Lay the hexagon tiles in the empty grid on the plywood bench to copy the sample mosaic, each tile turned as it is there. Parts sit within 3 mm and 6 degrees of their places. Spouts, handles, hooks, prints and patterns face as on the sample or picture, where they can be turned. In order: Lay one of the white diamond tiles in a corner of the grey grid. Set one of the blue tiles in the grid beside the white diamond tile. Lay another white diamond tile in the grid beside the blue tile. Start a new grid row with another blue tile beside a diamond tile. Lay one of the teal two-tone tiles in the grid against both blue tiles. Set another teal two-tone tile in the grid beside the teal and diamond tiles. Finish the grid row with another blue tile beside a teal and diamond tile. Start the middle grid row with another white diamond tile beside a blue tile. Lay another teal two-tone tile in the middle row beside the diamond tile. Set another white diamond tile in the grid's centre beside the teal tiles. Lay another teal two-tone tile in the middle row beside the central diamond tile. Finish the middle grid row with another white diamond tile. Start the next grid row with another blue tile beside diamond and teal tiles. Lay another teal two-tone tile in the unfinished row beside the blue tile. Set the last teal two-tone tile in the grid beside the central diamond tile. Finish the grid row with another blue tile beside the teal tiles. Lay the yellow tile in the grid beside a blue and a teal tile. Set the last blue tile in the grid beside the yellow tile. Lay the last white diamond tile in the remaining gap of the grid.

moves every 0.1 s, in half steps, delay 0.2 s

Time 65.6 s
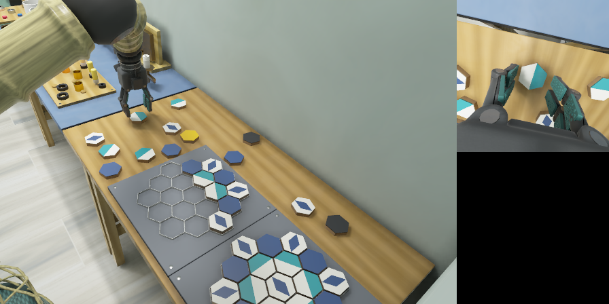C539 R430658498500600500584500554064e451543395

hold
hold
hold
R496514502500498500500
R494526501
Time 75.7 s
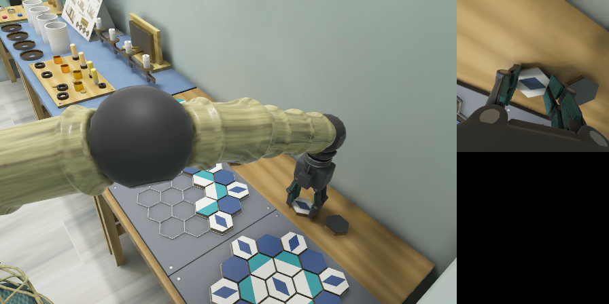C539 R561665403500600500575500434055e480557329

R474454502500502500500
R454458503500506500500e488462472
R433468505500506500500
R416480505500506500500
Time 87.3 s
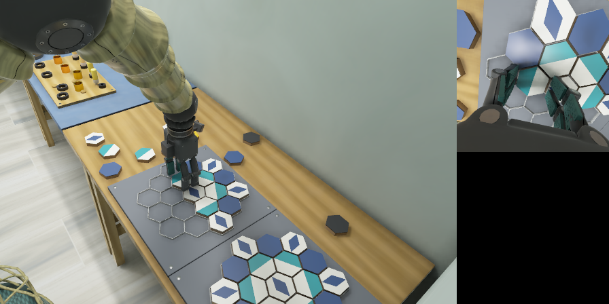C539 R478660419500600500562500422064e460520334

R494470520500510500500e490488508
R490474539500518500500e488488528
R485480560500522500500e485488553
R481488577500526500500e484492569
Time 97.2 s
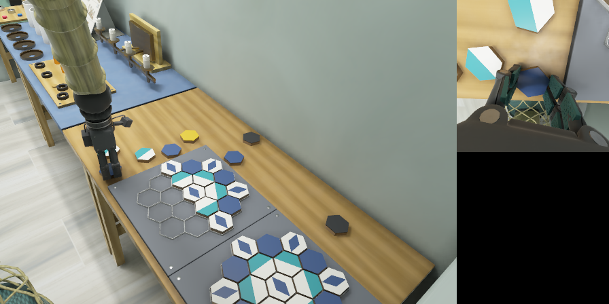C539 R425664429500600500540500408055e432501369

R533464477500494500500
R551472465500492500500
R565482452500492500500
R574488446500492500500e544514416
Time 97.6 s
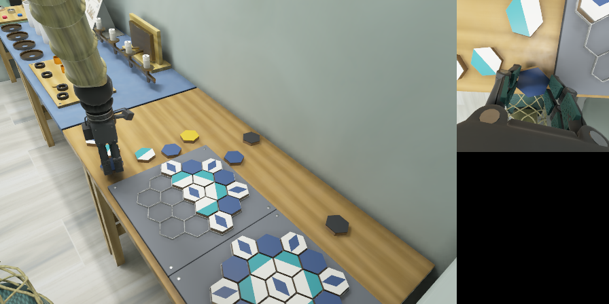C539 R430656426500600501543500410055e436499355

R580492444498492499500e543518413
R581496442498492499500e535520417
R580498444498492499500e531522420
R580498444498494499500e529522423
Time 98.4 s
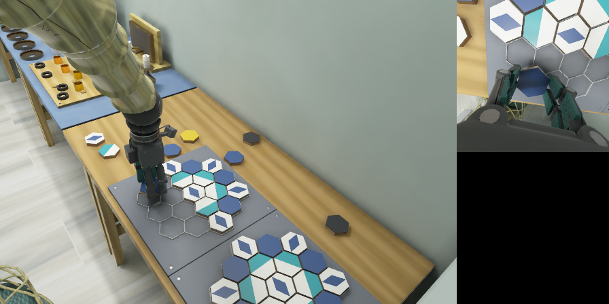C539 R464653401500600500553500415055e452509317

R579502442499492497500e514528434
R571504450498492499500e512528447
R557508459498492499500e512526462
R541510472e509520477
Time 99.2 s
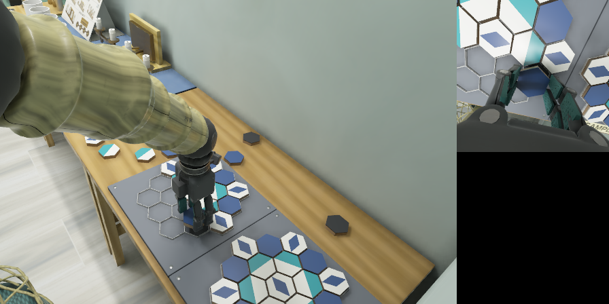C539 R490656382499600500562501421055e457519298

R499498502
hold
R500500500
R500508500
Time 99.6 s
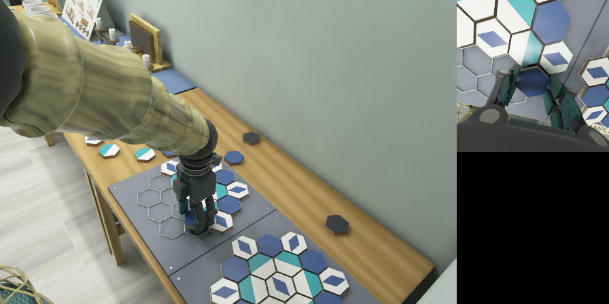C539 R490656382500600500562500421055e457519298

R500514500
R499516502
R497514501
R498508499
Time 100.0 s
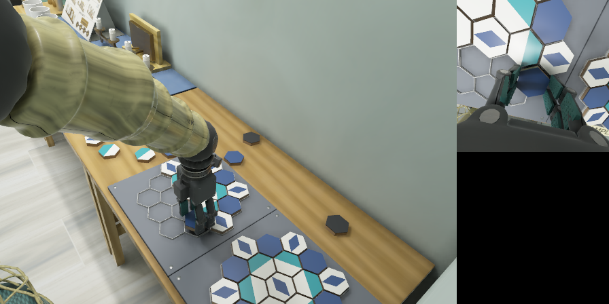C539 R490658382500600500562500421055e458519300

R500504500500500500509
hold
hold
hold
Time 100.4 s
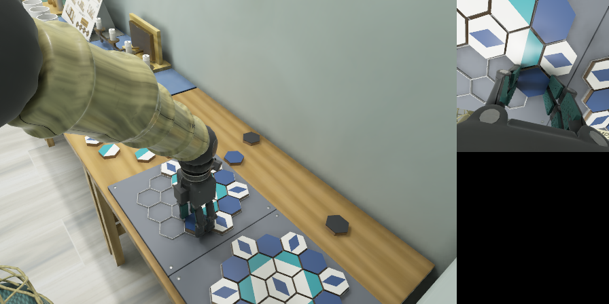C539 R490660382500600500562500421062e458520301

hold
hold
R497488501
R494476505e494492488
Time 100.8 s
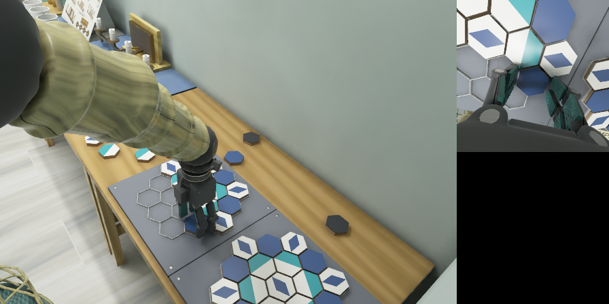C539 R490660382500600500562500421064e458520301

R480470518500504500500e490486500
R466472532500508500500
R450480548500510500500
R436486561500510500500e487470561
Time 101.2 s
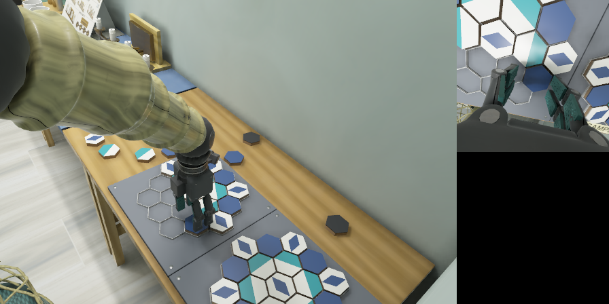C539 R486655386500600500559500420064e456516302

R428492569500510500500e487472571
R423496573500512500500e485472582
R421500576502512501500
R421500576502510501500
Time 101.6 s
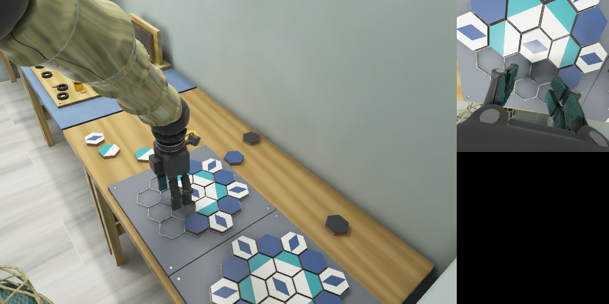C539 R471653400501600500552499415064e452509318

R422500575502510501500e476480588
R420502574502510501500e474486587
R420502574502510501500e470486586
R421500576502512501500e466488588
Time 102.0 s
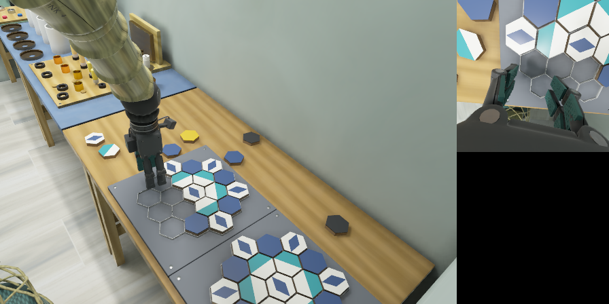C539 R454653417501600500545499411064e446504339

R421500576502512501500e464490587
R421502576501510503500e461494585
R422504575501510503500e458496583
R423506573502510501500e459500581
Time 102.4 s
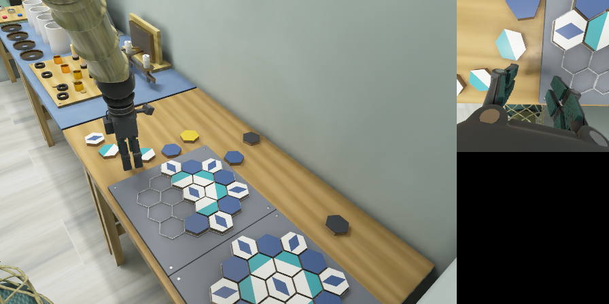C539 R436653433500600500537499407064e437501359

R431510564502510501500e461502575
R444516553502510501500e465506565
R459518538502510501500e476510549
R476518525500506500500e486510534
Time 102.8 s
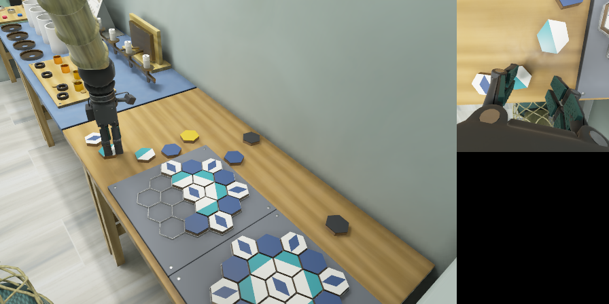C539 R421656448500600500530500404064e428501377

R489510512
hold
hold
hold
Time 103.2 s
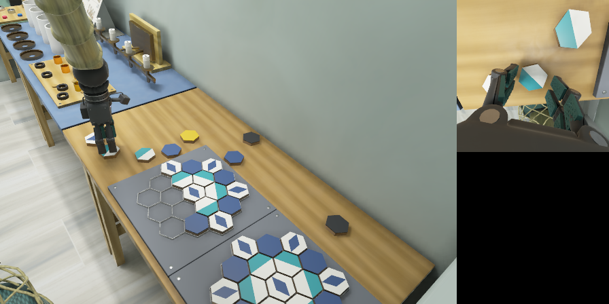C539 R418659451500600499527499404064e426503382

R500512500
R500524500500502500500
R500526500
R501520498500500500497
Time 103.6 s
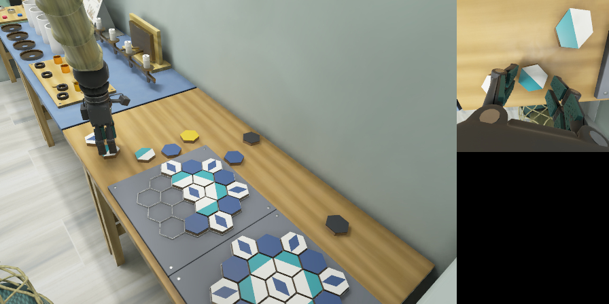C539 R418661451500600500527500404064e426504383

R499512497
R500506500
hold
hold
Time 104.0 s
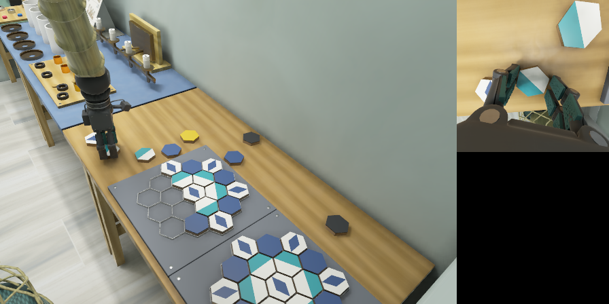C539 R418664451500600500526500404061e426506386

R498498499500500500492
hold
R500500500
hold
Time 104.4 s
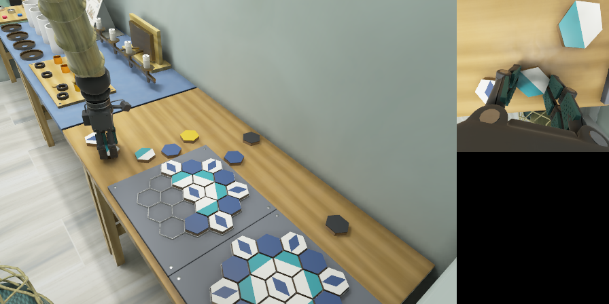C539 R418664451500600500526500404055e426505386

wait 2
R500482500
R502464497500496500500e508484467
R512458486500486500500e522486450
R526464477500476500500e534492441
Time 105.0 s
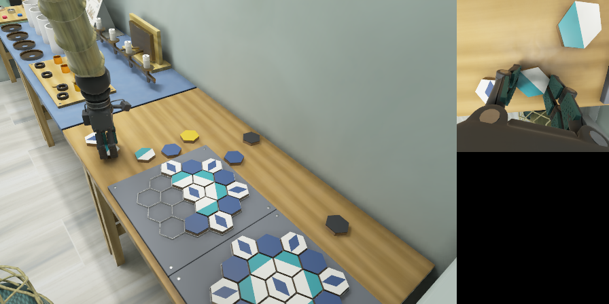C539 R419662451500600500527500404055e426504382

R540472467500470500500e544498433
R550480456500466500500e553504427
R555490448500464500500e555510424
R559496446500464500500e553516423
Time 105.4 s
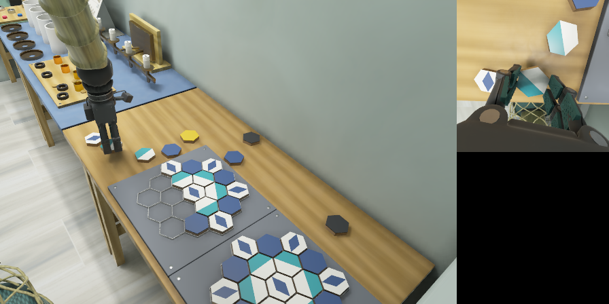C539 R425654445500600500545500411055e436503368

R562498446498464499500e551520423
R562498446498464499500e547520421
R560498444498464499500e543522420
R559498446500464500500e540524418
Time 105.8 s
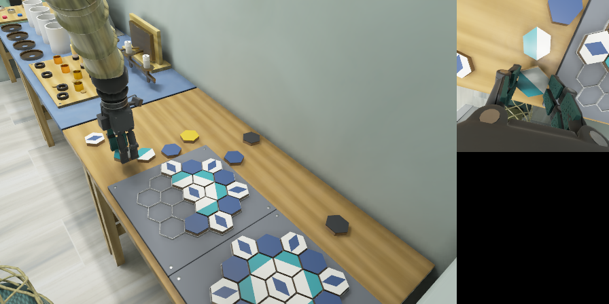C539 R438653433500600500568500427055e447507350

R559498446500464500500e537526418
R560498444498464499500e534526419
R560498444498466499500e530528418
R559498446498466499500e526530421
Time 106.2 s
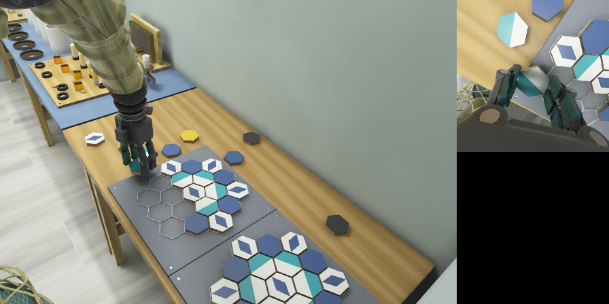C539 R452653420499600500586501449055e456513331

R561498447499464497500e521532420
R561498447501464498500
R560500444500464500500
R559502446498464499500
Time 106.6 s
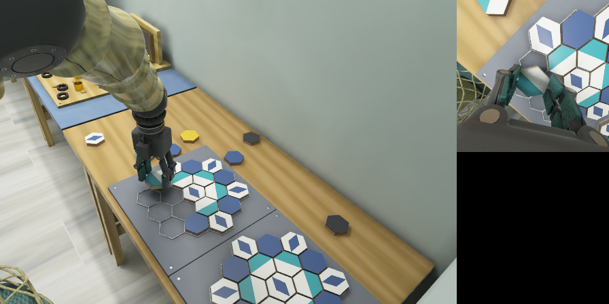C539 R465653408500600500597500474055e461521312

R552506453498464499500e512534440
R543508462498466499500e512534450
R531510473498474499500e508526467
R517510483498482499500
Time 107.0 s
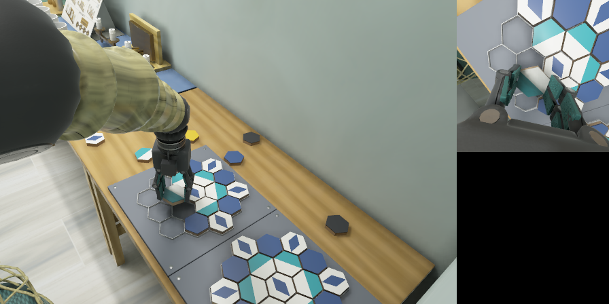C539 R477654397499600500600501502055e464529298

R507506493
hold
hold
R498508503501498498500
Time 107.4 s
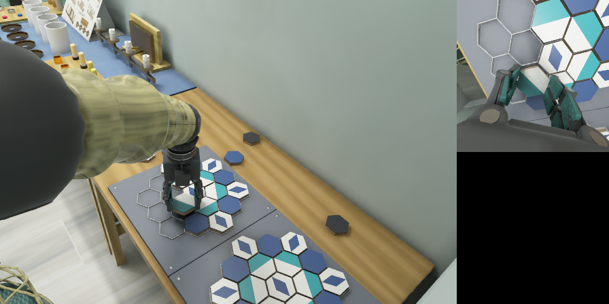C539 R481656394500600500599500513055e465531295

R495516504
R496518502
R499514502
R500508500
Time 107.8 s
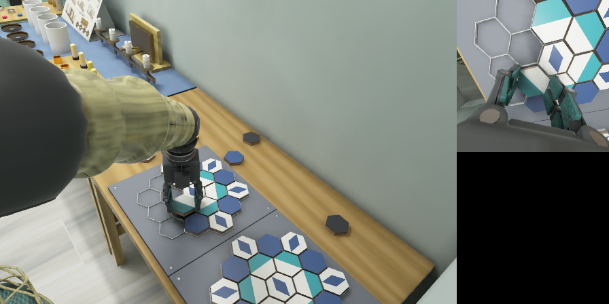C539 R481658394501600500599499514055e465532297

R500504500500500500509
hold
hold
hold
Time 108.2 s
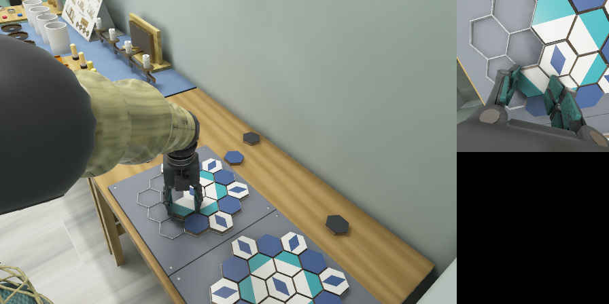C539 R481660394500600500599500514063e466532298

hold
hold
R496488502
R494476505500504500500
R485470521500512500500e494484513
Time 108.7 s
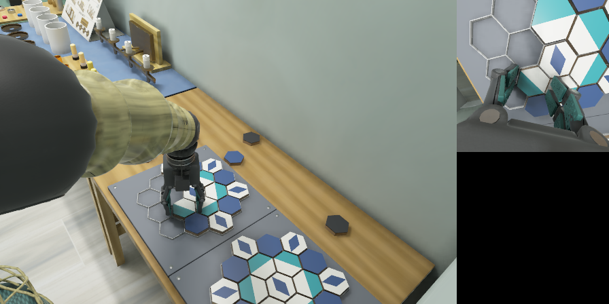C539 R481659394500600500599500514064e465532297

R474474538500520500500e495478535
R462482559500524500500e495470564
R451488575499528502500e493468585
R445492586500530500500e490470600
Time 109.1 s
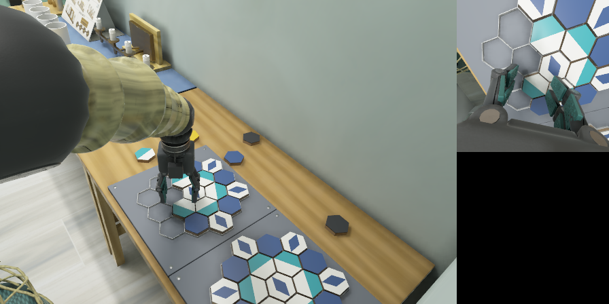C539 R475654402501600500600499501064e464526305

R442496591500530500500e488472606
R439500592502530501500e484476608
R441502593502528501500e479480607
R441504593502528501500e477484608
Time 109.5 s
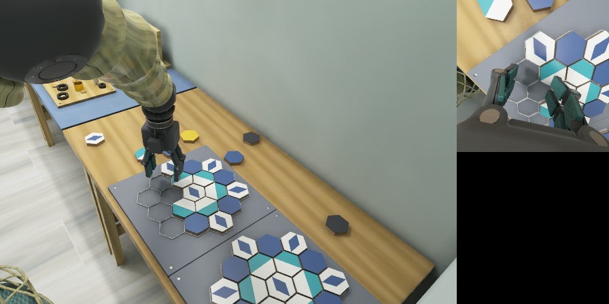C539 R463653421500600500597500477064e461520329

R442506591502530501500e474488604
R447512580502530501500e473494596
R456516567502528501500e473498581
R471518546503522499500e481502560
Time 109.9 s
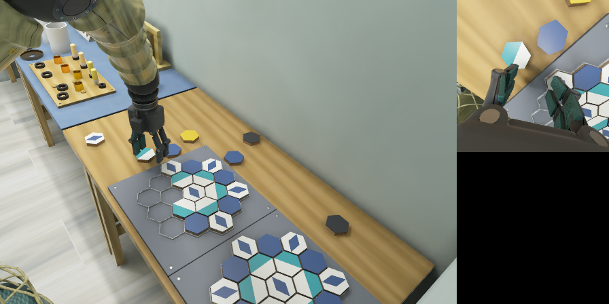C539 R451655441500600499590500456064e455517352

R482518529503516499500
R491510513
hold
R500500500500500500500
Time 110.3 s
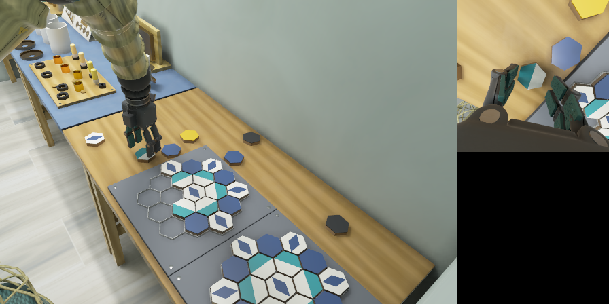C539 R446659448500600500583500445064e452517362

hold
R500502500
R500512500
R500522500
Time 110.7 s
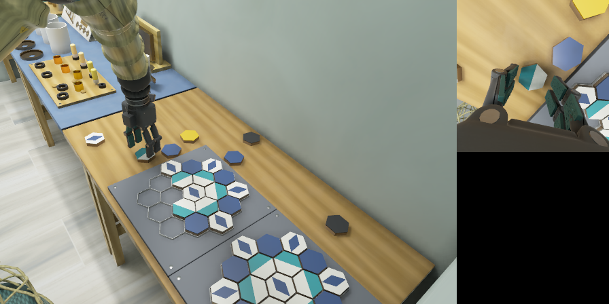C539 R446659448500600500583500445064e452517363

R500524500
R500520500500500500497
R500512500
R499506502
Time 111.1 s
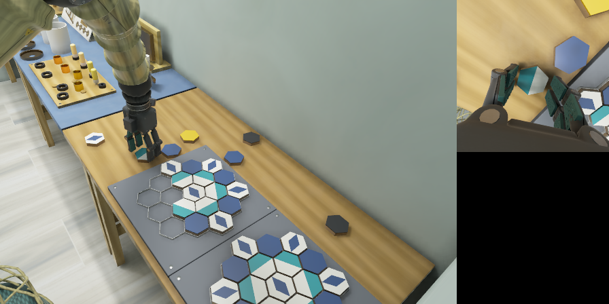C539 R446664448500600500583500445063e452519365

hold
hold
R498500499500500500492
hold
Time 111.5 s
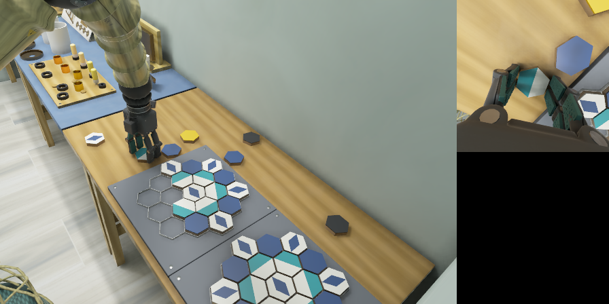C539 R446664448500600500583500445061e452519366

R500500500
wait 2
R501482498e503496485
R503464495500496500500
R512458479500486500500
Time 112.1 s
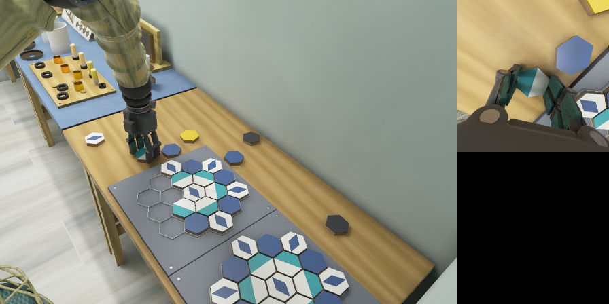C539 R446664448500600500583500445055e452519365

R522462462500476500500
R534472443500470500500e525500418
R544480429500466500500e531508405
R551486419500464500500e532514398
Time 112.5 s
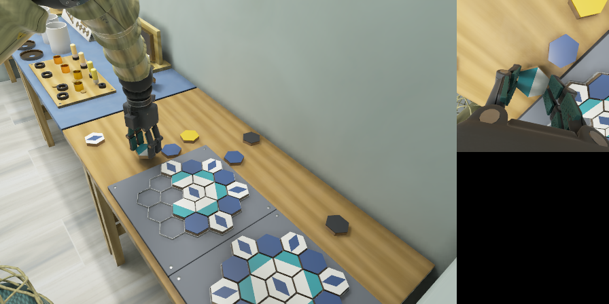C539 R450656442500600500590500456055e455517351

R551494412498466499500e528518396
R554498411498466499500e524522395
R553500413498464499500e520526397
R546504423498464499500e516528409
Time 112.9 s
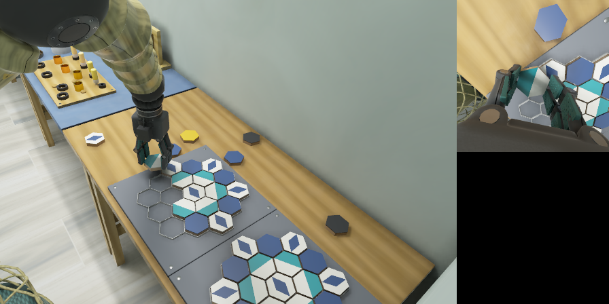C539 R461653424500600500598500482055e462521327

R540508435498466499500
R526512455498474499500
R517510473498482499500
R508506488
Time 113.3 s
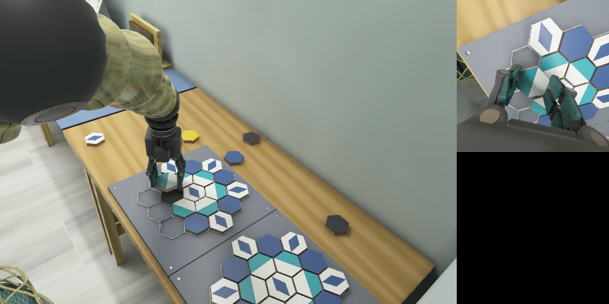C539 R470655408500600501600500508055e465527310

R501500498500498500500
hold
hold
R497508501
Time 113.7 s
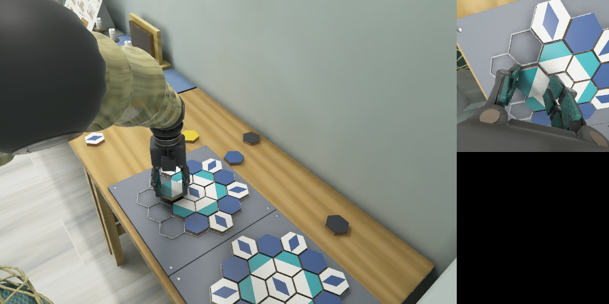C539 R472656405500600500599500514055e465528308

R497516501
R499518502
R499514502
R497508501e506508502
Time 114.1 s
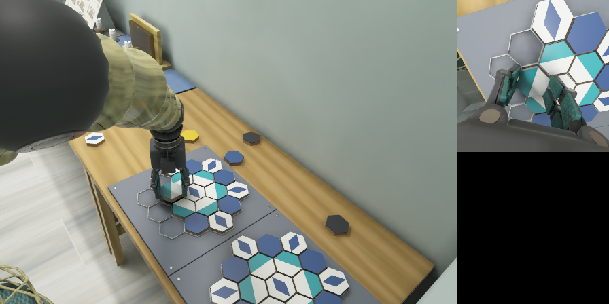C539 R472659405500600500599500514055e466528310

R498504499500500500509
R500502500
hold
hold
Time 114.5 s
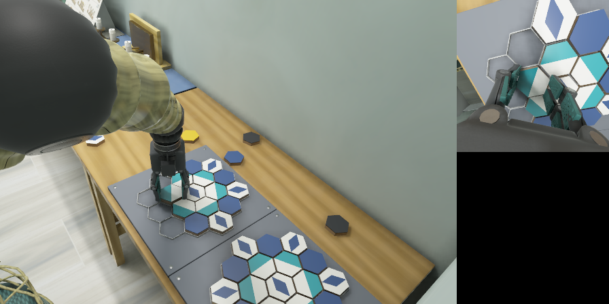C539 R471660405500600500599500514064e467529310

hold
hold
R499486502
R498474506500498500500
R496470524500488500500
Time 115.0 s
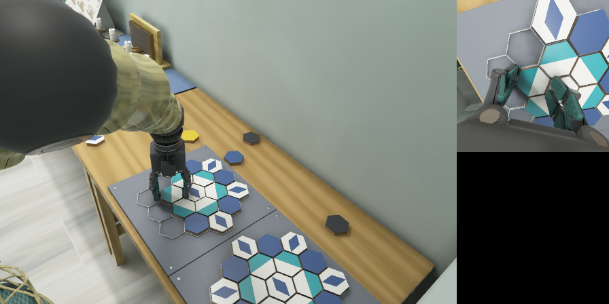C539 R471660406500600500599500514064e466529310

R492474543500478500500
R491482566498472499500e506504551
R489488582498468499500
R486496595500468500500
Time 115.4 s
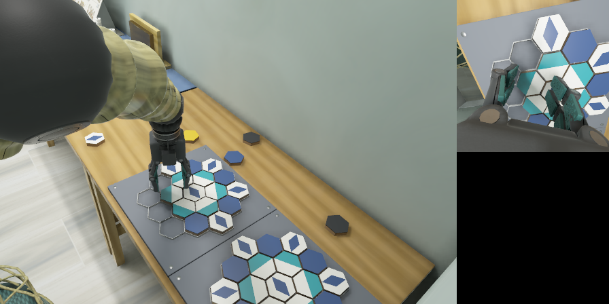C539 R470654412500600500597500525064e466528316

R486500602502468501500
R487504603502466501500e507522588
R487508600500468500500e506528587
R487514589501468498500e504528578
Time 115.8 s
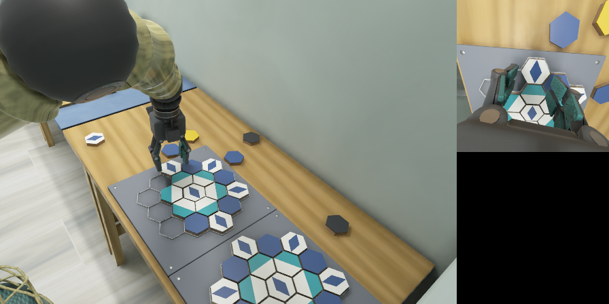C539 R468653434500600500587500549064e468531336

R489518575503468499500
R492518553502476501500
R496518531502484501500
R498512513501492498500
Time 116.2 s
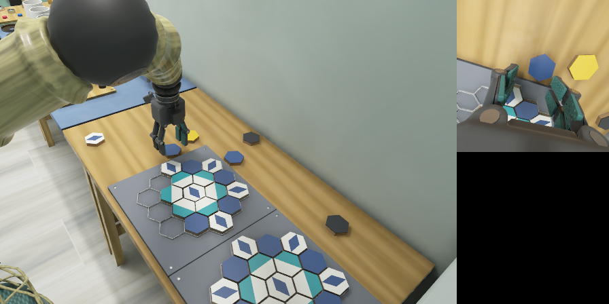C539 R465657452500600499573500568064e468537351

R499502504501498498500
R500498500
hold
hold
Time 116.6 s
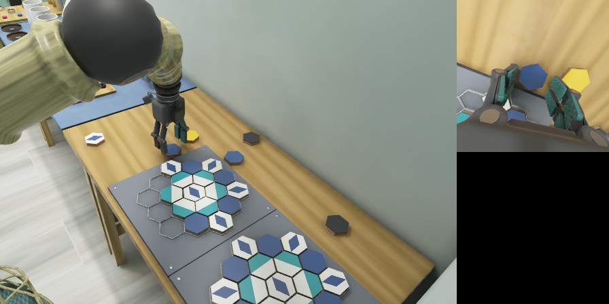C539 R465659455500600500569500572064e468538353

hold
R497512501
R497524501
R499526502
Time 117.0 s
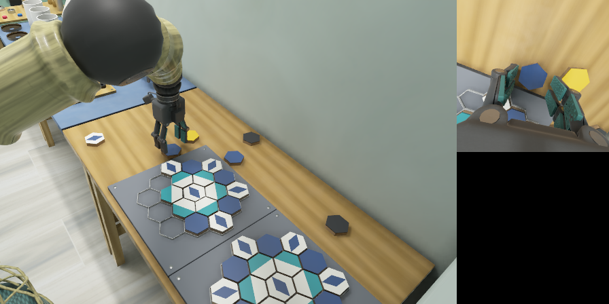C539 R465659455500600500569500572064e469538353

R500520500500498500497
R498512499
R498506499
hold
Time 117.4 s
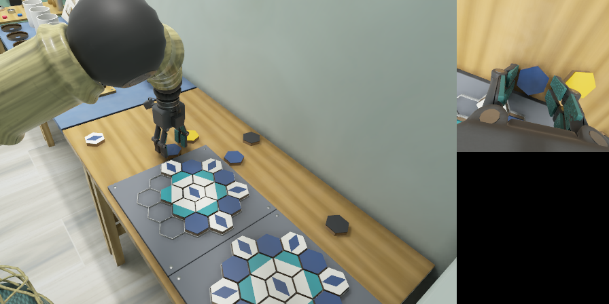C539 R465664455500600500569500573061e469540355

R499500502
R499498502500500500492
hold
hold
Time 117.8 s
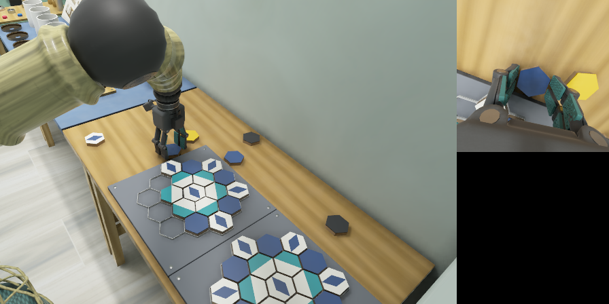C539 R465665455500600500569500573058e469540355

hold
R500482500500502500500e501496488
R499464494500504500500e499486480
R498458482500512500500e495474472
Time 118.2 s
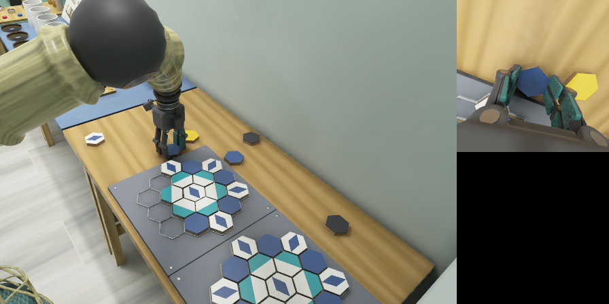C539 R465663455500600500569500572055e469540354

R497462466500522500500e492470463
R498472450500528500500e492470451
R497480437500532500500e494470445
R496488429500532500500
